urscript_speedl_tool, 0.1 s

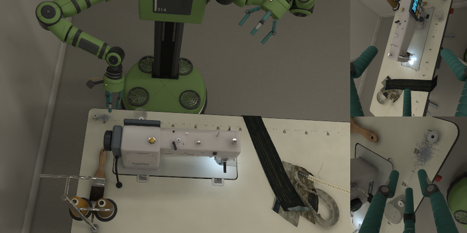R -175 1329 668, -10 85 -51, -76 27 59, 36. L 323 938 762, -56 62 -55, -57 19 80, 102. Camera 1411, 6 90 43, 100 -7 0

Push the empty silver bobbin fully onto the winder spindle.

speedl(in_tool([0.074, 0.165, 0.053, -0.10, 0.03, 0.09]), a=5) # right
rq_move(161) # right
speedl(in_tool([0.000, 0.000, 0.000, 0.00, 0.00, 0.00]), a=5) # left
rq_move(0) # left
